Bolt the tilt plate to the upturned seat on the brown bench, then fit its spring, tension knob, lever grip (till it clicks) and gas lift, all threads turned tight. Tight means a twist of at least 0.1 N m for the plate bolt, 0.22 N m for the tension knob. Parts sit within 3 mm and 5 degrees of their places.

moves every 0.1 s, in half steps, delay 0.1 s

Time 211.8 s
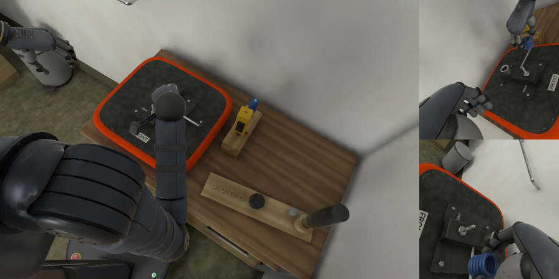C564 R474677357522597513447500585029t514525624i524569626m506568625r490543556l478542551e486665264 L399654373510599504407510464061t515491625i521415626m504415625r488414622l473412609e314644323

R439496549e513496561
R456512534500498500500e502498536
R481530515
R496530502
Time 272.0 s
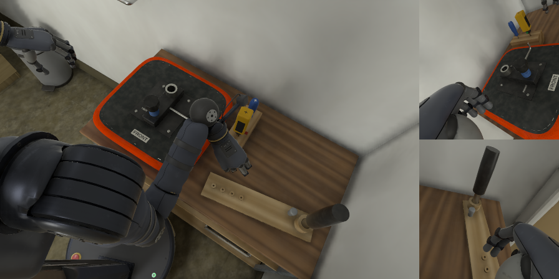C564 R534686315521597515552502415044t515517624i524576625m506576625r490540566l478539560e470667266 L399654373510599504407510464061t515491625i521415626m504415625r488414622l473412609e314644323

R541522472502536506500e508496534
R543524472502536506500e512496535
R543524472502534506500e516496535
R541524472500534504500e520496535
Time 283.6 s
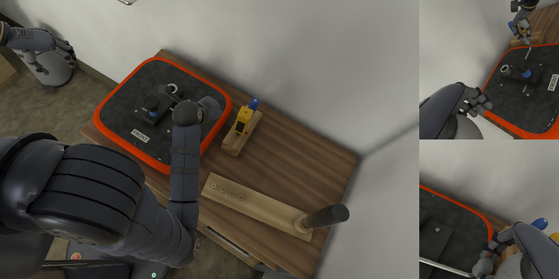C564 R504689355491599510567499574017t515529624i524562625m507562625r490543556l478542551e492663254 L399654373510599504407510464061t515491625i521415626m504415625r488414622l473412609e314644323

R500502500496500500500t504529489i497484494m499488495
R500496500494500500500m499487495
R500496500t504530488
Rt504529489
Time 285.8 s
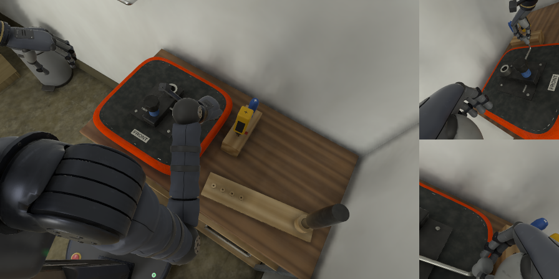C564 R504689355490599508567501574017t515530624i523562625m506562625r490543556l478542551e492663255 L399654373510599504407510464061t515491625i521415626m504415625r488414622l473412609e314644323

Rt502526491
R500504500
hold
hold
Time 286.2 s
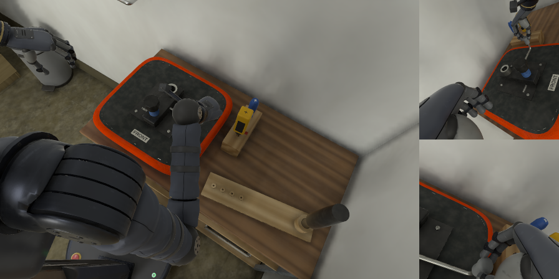C564 R504689355491599508568501574017t515529624i524562625m507562625r490543556l478542551e492663255 L399654373510599504407510464061t515491625i521415626m504415625r488414622l473412609e314644323

hold
hold
R500504500
R500508500
hold
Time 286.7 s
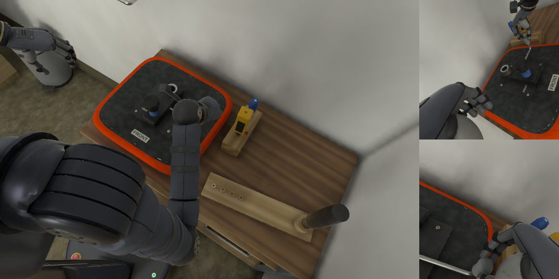C564 R504690355490599508567501574017t515529624i524562625m507562625r490543556l478542551e492663254 L399654373510599504407510464061t515491625i521415626m504415625r488414622l473412609e314644323

hold
Rt504526491i497487496m499490496
hold
R500502500t504529489i497485495m499488495
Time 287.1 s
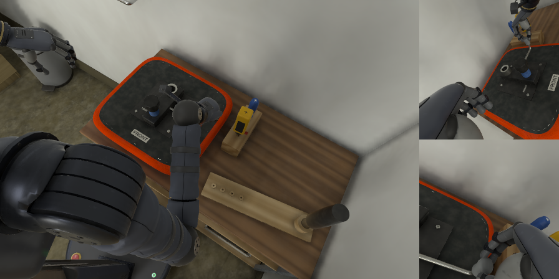C564 R504691355490599508567501574017t515529624i524562625m507562625r490543556l478542551e492663254 L399654373510599504407510464061t515491625i521415626m504415625r488414622l473412609e314644323

R500508500i498484494
R500512500
R500514500t503528489
R500512500t503527490i497485494e504498496
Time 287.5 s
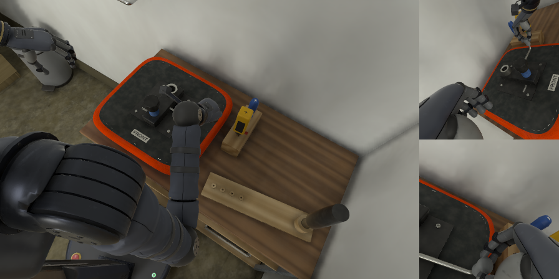C564 R504692355490599508568501574017t515530624i524562625m507562625r490543556l478542551e491663254 L399654373510599504407510464061t515491625i521415626m504415625r488414622l473412609e314644323

R500512498e504498496
R500516498e500498496
R500518500
R500522500t504528489
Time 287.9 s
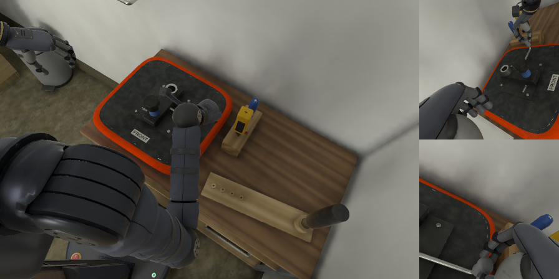C564 R504693355491599509567500574017t515529624i524562625m507561625r490543556l478542551e492663254 L399654372510599504407511464061t515491625i521415626m504415625r488414622l473412609e314644323

R500526498t504529488i497484494
R500530498t503531487i497485494m498486493
Rt503534485i497484494m498485493
Rt504537483i496482493m499483492
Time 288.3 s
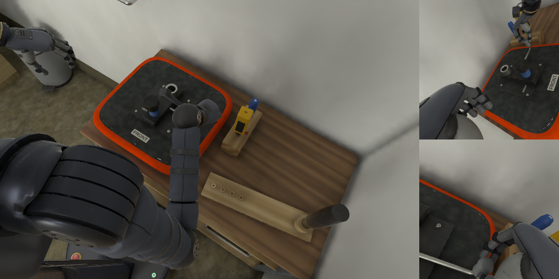C564 R504694355491599509567499574017t515529624i524561625m506561624r490543556l478542551e492663253 L399654372510599504407511464061t515491625i521415626m504415625r488414622l473412609e314644323

R500528498t505539482i496481493m500483492
Rt505539481i497481492m499482491
R500526498t505540481
R500522498
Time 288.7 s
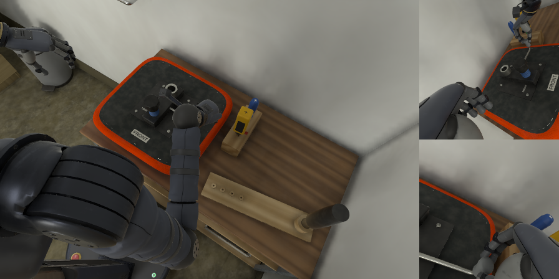C564 R504694355491599510567499574017t515529624i523561625m507561624r490543556l478542551e492663253 L399654372510599504407511464061t515491625i521415626m504415625r488414622l473412609e314644323

R500516498t505538482i496481493m500483492
R500510500
R500504500t504536484i496482493m501484493
R500498500
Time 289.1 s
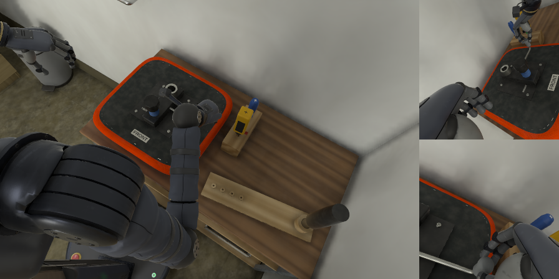C564 R504693355491599509568500574016t515530624i524562625m504560624r490543556l478542551e492663254 L399654372510599504407510464061t515491625i521415626m504415625r488414622l473412609e314644323

R500494500t504534485i497482493m501485492
R500494500t503530488i497484494m500486493
Rt502523492i497488496m500489495l500500499
Rt502525491
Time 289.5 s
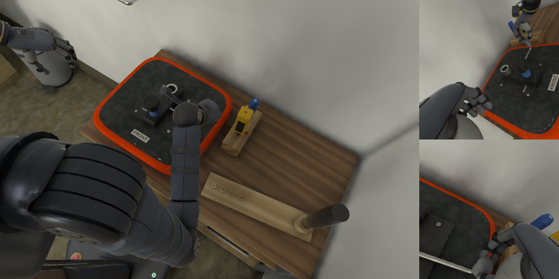C564 R504693355490599508568501574017t515529624i524562625m506561625r490543556l478542551e492663254 L399654373510599504407510464061t515491625i521415626m504415625r488414622l473412609e314644323

Rt502527490i497487495m500488494
Rt502521493i498489497m500490496
Rt501507498i500496499m500496499
Rt500499500i500501500m500501500
Rt500498500i500502500m500502500
Rt500497500i500503500m500503500
Rt500497500i500504500m500504500
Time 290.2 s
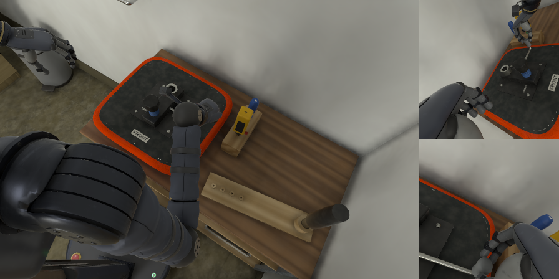C564 R504692355491599508567500574023t515527624i524565626m506564626r490543555l478542550e492663254 L399654373510599504407510464061t515491625i521415626m504415625r488414622l473412609e314644323

Rt500490500i500511500m500512500r500498504l500499503
Rt500492500r500499504l501497504
Rr500498507l500499505
Rr500499504l501499503
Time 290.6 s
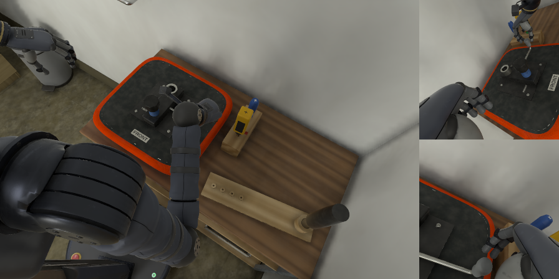C564 R504692355490599508567501574041t515519624i524574626m506574626r490542559l478540553e492663254 L399654373510599504407510464061t515491625i521415626m504415625r488414622l473412609e314644323

Rr500500502
Rr500500502l500500502
R500496500l500500502
R500472500t500501500r500500502
R504446498t500496500i499504500m500504500r500500502l500500502
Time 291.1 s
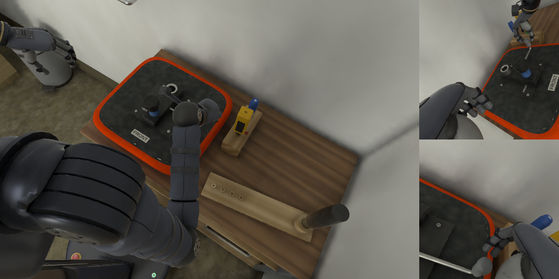C564 R504691355490599508567501574043t515518624i524576626m506576626r490541564l478540557e492663254 L399654373510599504407510464061t515491625i521415626m504415625r488414622l473412609e314644323

R515430485498502498500t500490500i499511500m500511500
R529424472498506498500t500490500r500500502
R540420464498510498500l501500501
R546422457498510498500
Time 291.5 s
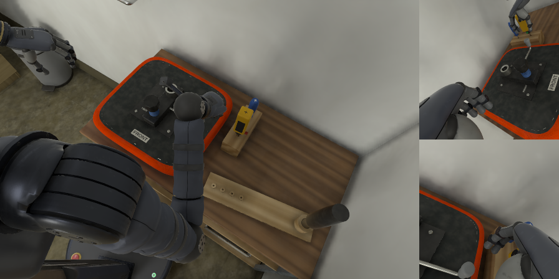C564 R509676351492599507570500572061t515509624i523586626m506586626r490541566l478540559e497662256 L399654373510599504407510464061t515491625i521415626m504415625r488414622l473412609e314644323

R550422455498510498500r500499500e540484500
R550424453498510500500e542482504
R553426451498510498500
R555430449496510498500
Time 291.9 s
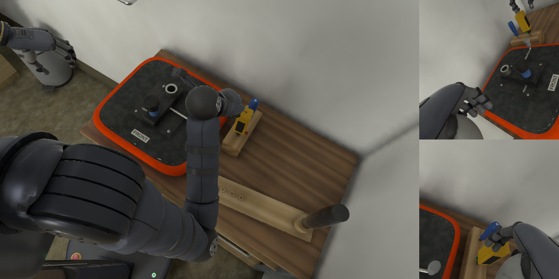C564 R520659340493600507575500566064t515507624i523586626m506587626r490540566l479539559e505658256 L399654373510599504407510464061t515491625i521415626m504415625r488414622l473412609e314644323

R559438447496512498500
R563446444498512498500
R567456438498512498500e536472470
R568464434496512498500e549456439
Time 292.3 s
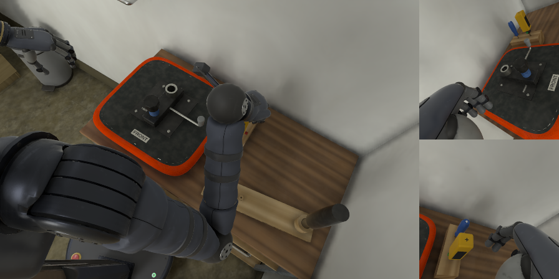C564 R533645328495600506581500559064t515507624i523586626m506587626r490540566l479539559e513653253 L399654373510599504407510464061t515491625i521415626m504415625r488414622l473412609e314644323

R572476432496512498500e545446415
R574486430498510498500e531444406
R574494430498510498500e509460417
R574500432498510498500e489482445
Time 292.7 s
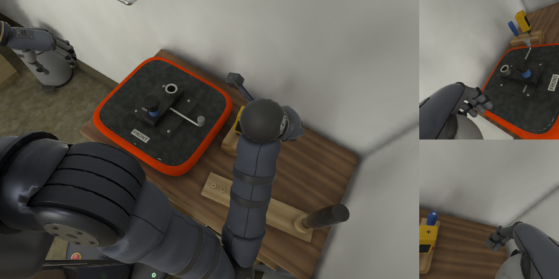C564 R547641315496600504585501553064t515507624i523586626m506587626r490540566l479539559e519644239 L399654373510599504407510464061t515491625i521415626m504415625r488414622l473412609e314644323

R574508434498512498500e478498463
R574514432498512498500
R574520432496510498500
R572524432496510498500
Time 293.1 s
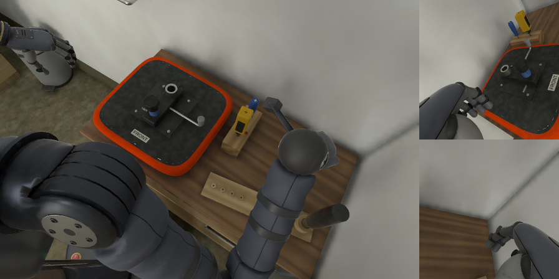C564 R565643298497600503589501545064t515507624i523586626m506587626r490540566l479539559e514642228 L399654373510599504407510464061t515491625i521415626m504415625r488414622l473412609e314644323

R570530432498512496500
R570534434498512496500
R569536436496510498500
R567536440496510498500
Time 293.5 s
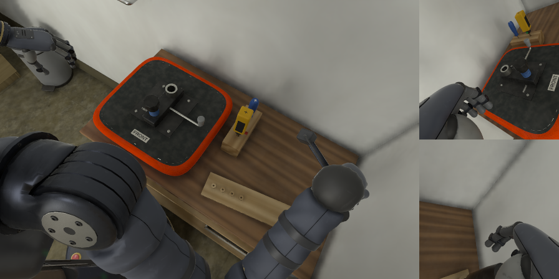C564 R579648285499600502592500538064t515507624i523586626m506587626r490540566l479539559e511643225 L399654373510599504407510464061t515491625i521415626m504415625r488414622l473412609e314644323

R553530451498508498500
R538522464500506498500
R519512481500504498500
hold
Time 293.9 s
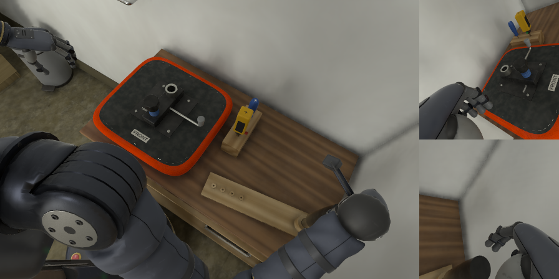C564 R591655273499600500594501533064t515507624i523586626m506587626r490540566l479539559e511643224 L399654373510599504407510464061t515491625i521415626m504415625r488414622l473412609e314644323

hold
hold
R500500500
hold
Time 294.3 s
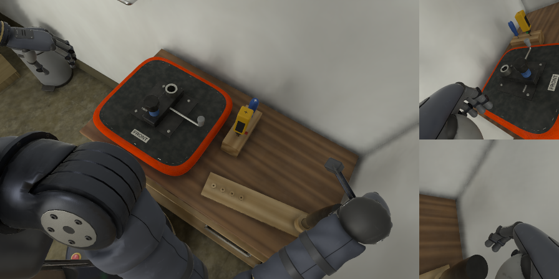C564 R592656273500600500595500532064t515507624i523586626m506587626r490540566l479539559e511643224 L399654373510599504407510464061t515491625i521415626m504415625r488414622l473412609e314644323

R502510500
R504530502
R502546504
R502552502
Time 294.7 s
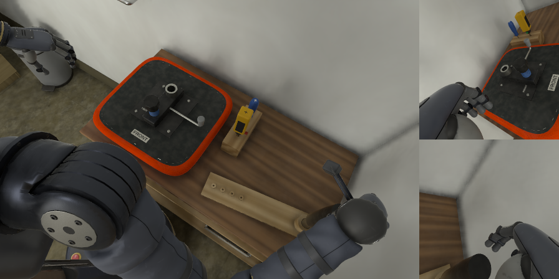C564 R593660273500600500595500532064t515507624i523586626m506587626r490540566l479539559e510643224 L399654373510599504407510464061t515491625i521415626m504415625r488414622l473412609e314644323

R500546500e486508497
R500534500
R500520500
hold
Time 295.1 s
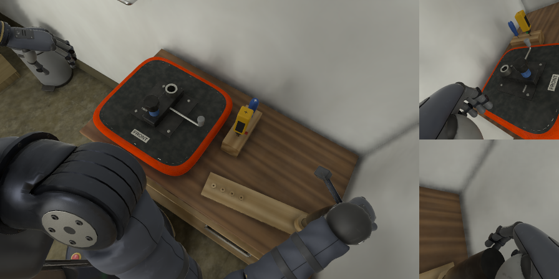C564 R593669273500600500595500532064t515507624i523586626m506587626r490540566l479539559e506646224 L399654373510599504407510464061t515491625i521415626m504415625r488414622l473412609e314644323

R500500500
Rt500505500i500497500m500496500
Rt500513500i500489500m500488500
Rm500488500
Rt500511500i500489499m500487499
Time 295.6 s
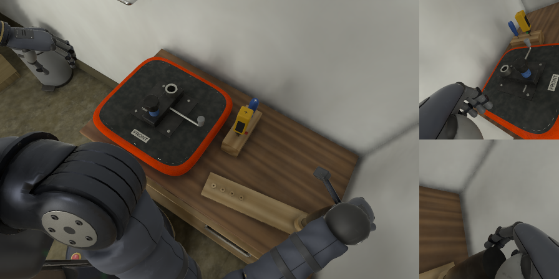C564 R593669273500600500595500532045t515517624i523578626m506577626r490540566l479539559e506646224 L399654373510599504407510464061t515491625i521415626m504415625r488414622l473412609e314644323

Rt500501500i500499499m500499499
Rt501514497i500494498m500494497r500501498l500500499
Rt503532490i499487497m500487495r500500497l500500497
Rt504541484i498480495m499481493
Rt504539485r500500497
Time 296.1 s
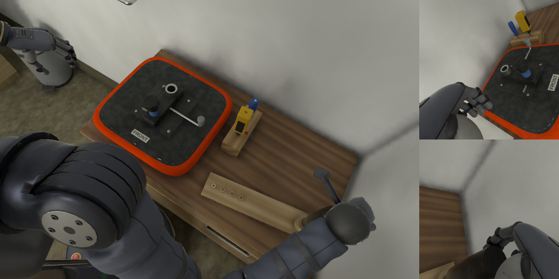C564 R593669273500600500595500532038t516521624i524575625m506574624r490540564l479540557e506646224 L399654373510599504407510464061t515491625i521415626m504415625r488414622l473412609e314644323

Rt504541484i498476494m499477492r500500497l501501498
Ri498476494l501501498
Rr500500497l501501498
Rt504542483i497478494l500500498
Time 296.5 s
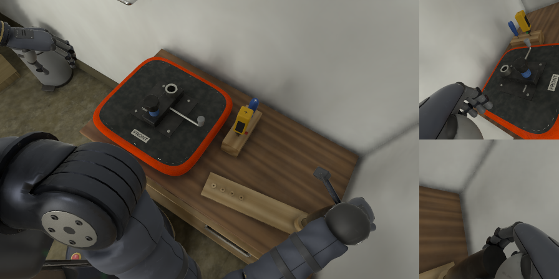C564 R593669273500600500595500532037t516521624i524573625m506573625r490540560l479540555e506646224 L399654373510599504407510464061t515491625i521415626m504415625r488414622l473412609e314644323

R500496500t503541484m500479493r500501497l500500498
R500480500t503540484i497479494m500480493l500500498
R500456502
R498428504t503538486i498480495m500481493r499501498l500501498
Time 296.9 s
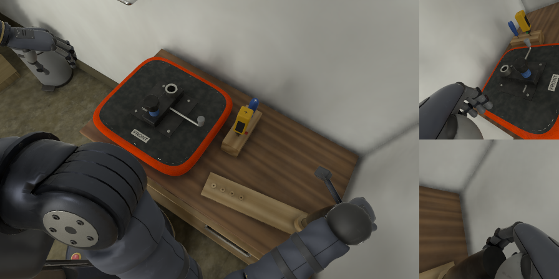C564 R593666273499600500595501532037t515521624i523574625m506573625r491541558l479541552e507645224 L400654373509599504407510464061t515491625i521415626m504415625r488414622l473412609e314644323

R488410509500498498500t503537486i498481495
R465422528500490498500t503536487r499501499
R441448549500482500500t503535488m499482494r500502499
R427468562500478502500
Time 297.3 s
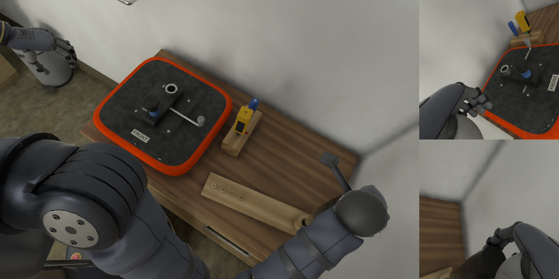C564 R586652279500600500592500539038t515521624i524574625m506573625r490542556l478542551e511642223 L399654373509599504407510464061t515491625i521415626m504415625r488414622l473412609e314644323

R424474568500476500500t503534488i498482496
R422476570500476500500
R420476569500476500500m500483494
R420478569500474500500t502533489
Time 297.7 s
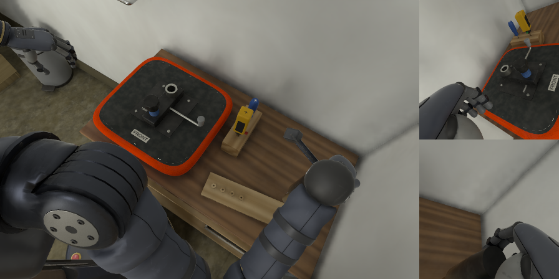C564 R570648294500600499584500555038t515521624i523574625m506573626r490543556l478542551e512643225 L399654373509599504407510464061t515491625i521415626m504415625r488414622l473412609e314644323

R422478570500476502500
R422476570500476502500
R422476568502476500500t502532489i498483495e529490522
R422476568502476500500
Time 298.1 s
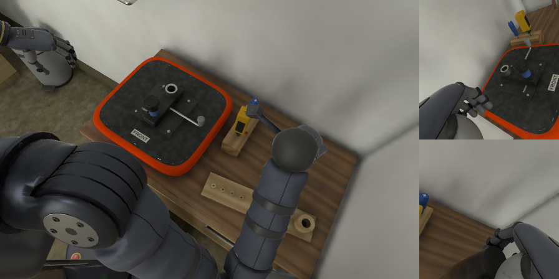C564 R555645308500600499573500568038t515521624i524574625m506573626r490543556l478542551e515642229 L399654373509599504407510464061t515491625i521415626m504415625r488414622l473412609e314644323

R422474568500474502500
R422472568500474502500
R424472568502474500500t502534488i498482495
R424470568502474500500
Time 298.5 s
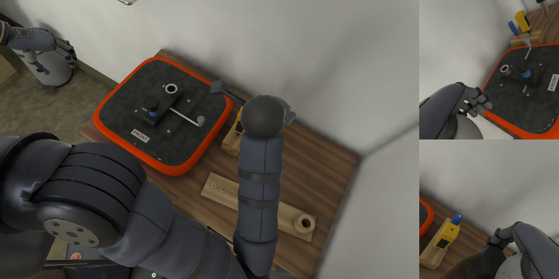C564 R538640323500600499559501581038t515521624i523574625m506573626r490543556l478542551e524639237 L399654373509599504407510464061t515491625i521415626m504415625r488414622l473412609e314644323

R424466568500472502500
R426462568500472502500
R428460570502472502500
R428460570502470502500
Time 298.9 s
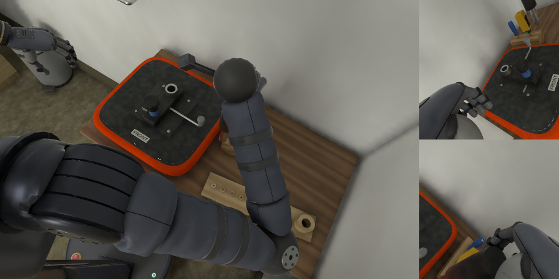C564 R519633340500600499538501592038t515521624i523574625m506574626r490543556l478542551e539627256 L399654373509599504407510464061t515491625i521415626m504415625r488414622l473412609e314644323

R428464570502468502500e519474597
R428470574502468502500e498498606
R428478578502468502500e480512609
R428486580502466500500
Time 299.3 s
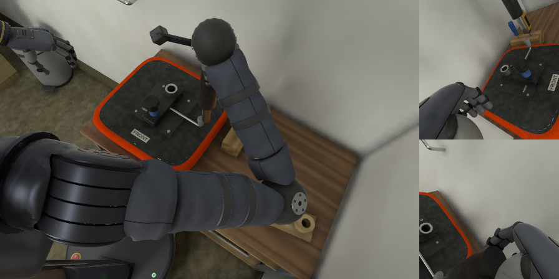C564 R504629356500600499515501599038t515521624i523574625m506574626r490543556l478542551e540624278 L399654373509599504407510464061t515491625i521415626m504415625r488414622l473412609e314644323

R428492582502466500500
R430494582502466502500
R430494580502466502500
R430496578502466502500
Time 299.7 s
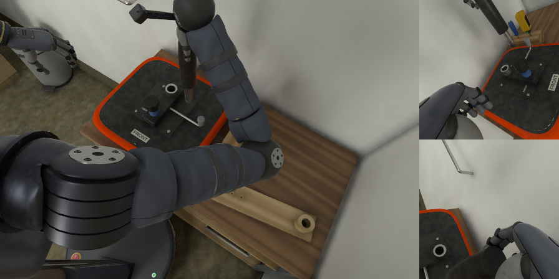C564 R489629374500600498489502599038t515521624i523574625m506574626r490543556l478542551e531627299 L399654373509599504407510464061t515491625i521415626m504415625r488414622l473412609e314644323

R434498574502468502500
R447506559502474502500
R462514542502480502500
R479522521
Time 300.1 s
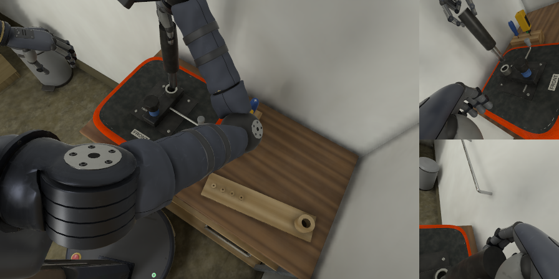C564 R478632388500600498469502595038t515521624i523574625m506574626r490543556l478542551e523627310 L399654373510599504407510464061t515491625i521415626m504415625r488414622l473412609e314644323

R492524506
R500514498502500500500
hold
hold
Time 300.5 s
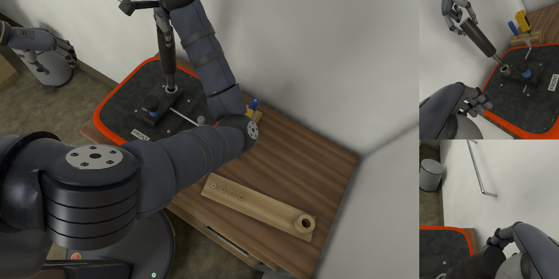C564 R477636389500600499468501595038t515521624i523574625m506574626r490543556l478542551e522629309 L399654373509599504407510464061t515491625i521415626m504415625r488414622l473412609e314644323

hold
hold
hold
R498492496
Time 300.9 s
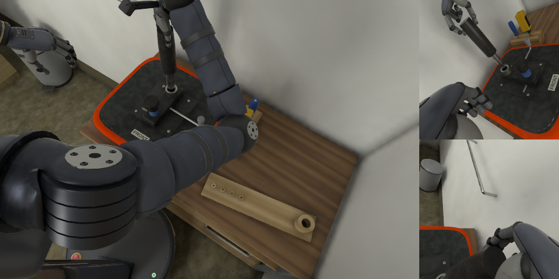C564 R477636389500600499468501595038t515521624i523574625m506574626r490543556l478542551e522629309 L399654373510599504407510464061t515491625i521415626m504415625r488414622l473412609e314644323

hold
hold
hold
R496498500
